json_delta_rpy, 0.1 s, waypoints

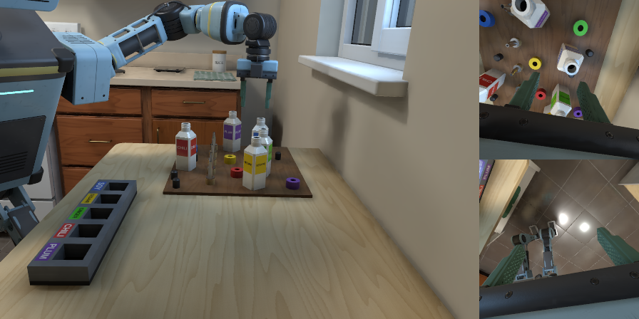R 357 -276 1041, 0 1 -100, 0 -100 -1, 110. L 460 570 963, -1 0 -100, 85 52 -1, 58. Base. Camera 1062 -317 1153, -56 76 -32, 80 60 4

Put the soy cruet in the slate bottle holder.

{"right": {"position": {"x": 2.2, "y": -2.9, "z": -0.1}, "rotation": {"roll": -0.3, "pitch": 0.0, "yaw": 0.0}}, "left": {"position": {"x": 9.1, "y": 21.2, "z": -19.6}, "rotation": {"roll": 0.0, "pitch": 0.0, "yaw": -4.5}}, "base": {"forward": 0.2, "left": 0.0, "turn_left": 0.0}}
